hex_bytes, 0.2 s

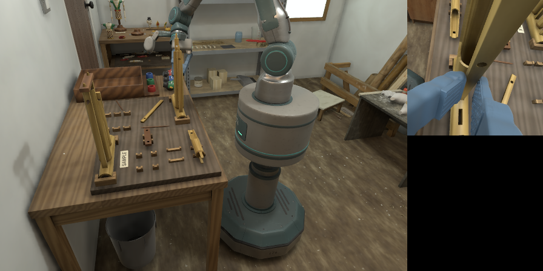R -107 408 1050, -4 74 -67, -100 -3 3, 13. Base. Camera 1356, 1 56 83, 100 -2 0

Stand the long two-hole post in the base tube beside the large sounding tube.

7D87FE829800800800E30800800800
